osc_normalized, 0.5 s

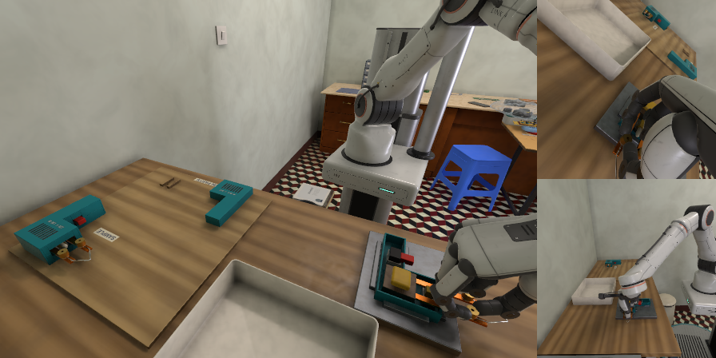R 548 304 42, 0 0 -100, 27 -96 0, 0, tips 16 52 154, 32 80 157, 9 63 99, -14 58 89, -30 58 80. Base. Camera 925 174 433, -71 -48 -51, -57 82 0

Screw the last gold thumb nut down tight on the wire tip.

[0.000, 0.000, 0.000, 0.000, 0.000, 0.000, 1.00, 0.027, -0.031, 0.008, -0.027, 0.036, 0.012, 0.000, 0.000, 0.000, 0.000, 0.000, 0.000, 0.000, 0.000, 0.000, 0.000, 0.000, 0.000]
